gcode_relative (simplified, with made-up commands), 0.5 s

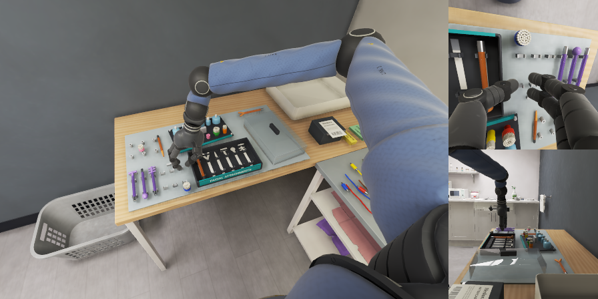R 711 -94 85, 2 30 -95, 6 95 30, 15, tips 0 -20 176, 15 18 178, -15 18 178. Camera 131 -37 758, 63 -26 -73, -38 -93 0

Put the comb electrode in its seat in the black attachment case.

G91 G1 X0.1 Y106.0 Z-12.6 A-9.2 B0.4 C0.5 S15.6
